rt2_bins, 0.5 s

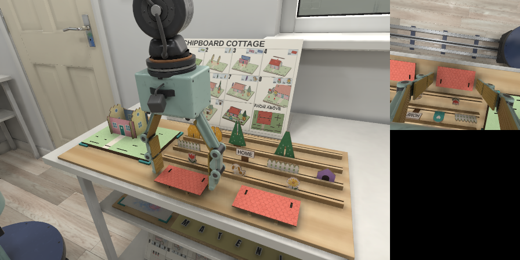R 274 -718 36, 0 -1 -100, 0 100 -1, 136. Base. Camera -94 -961 382, 77 43 -47, 46 -89 -6

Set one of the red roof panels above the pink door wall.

0 128 128 125 128 128 128 116 128 128 128
